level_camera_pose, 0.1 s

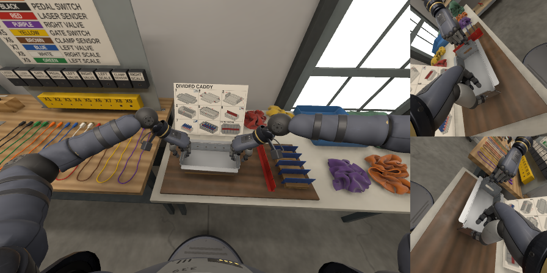R 144 497 324, 5 100 -1, -99 5 16, 10, tips 15 29 125, 16 64 125, 6 44 74, -10 40 66, -21 39 60. L -103 499 345, -5 100 0, -100 -5 -2, 10, tips 15 -29 125, 15 -64 125, 6 -44 74, -10 -40 66, -21 -39 60. Base. Camera 1391, 0 74 68, 100 0 0
R536624331505600499401505516010t500500500i500500500m500500500r500500500l500500500 L474625336495600500400495498010t500500500i500500500m500500500r500500500l500500500 B500500500

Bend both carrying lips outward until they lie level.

R536626331505600499401505515010i499501500 L474627336495600500400495498010t500500499
